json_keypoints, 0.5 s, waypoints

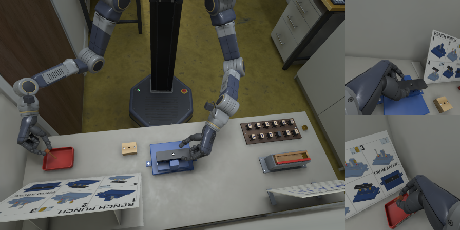R 634 -455 91, 47 59 -65, 78 -62 0, 4, tips 15 32 124, 16 58 125, 7 46 63, -10 43 56, -22 42 51. L 650 58 115, 13 -80 -59, -99 -15 -1, 19, tips 15 -23 125, 15 -70 126, 6 -44 74, -10 -40 66, -22 -39 59. Base. Camera 911 -50 900, -47 8 -88, 3 100 7
{"right": {"points": [576.9, -526.3, 168.9, 624.2, -447.3, 91.0, 643.4, -462.5, 91.0], "thumb": [15.3, 32.2, 124.0], "index": [16.1, 57.9, 125.2], "middle": [6.8, 45.5, 62.5], "ring": [-9.8, 42.9, 55.8], "little": [-21.7, 41.7, 50.9]}, "left": {"points": [634.6, 153.6, 186.1, 630.9, 55.2, 114.8, 669.0, 61.0, 115.2], "thumb": [14.9, -23.3, 124.5], "index": [15.1, -70.1, 125.5], "middle": [6.1, -43.5, 74.0], "ring": [-9.9, -40.2, 65.8], "little": [-21.7, -39.1, 59.1]}, "base": [0.0, 0.0, 0.000]}

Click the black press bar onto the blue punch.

{"right": {"points": [577.1, -526.7, 169.1, 625.7, -449.6, 90.4, 641.4, -462.0, 90.5], "thumb": [16.3, 43.2, 120.6], "index": [17.7, 47.4, 121.2], "middle": [6.8, 45.6, 62.5], "ring": [-9.9, 43.2, 55.6], "little": [-21.4, 41.7, 50.9]}, "left": {"points": [609.5, 121.9, 194.2, 641.3, 35.1, 117.0, 659.2, 44.0, 117.0], "thumb": [17.4, -51.8, 115.2], "index": [19.5, -39.9, 115.6], "middle": [6.1, -43.5, 71.8], "ring": [-9.9, -40.3, 63.7], "little": [-20.9, -39.1, 58.2]}, "base": [-0.5, 0.3, 0.000]}
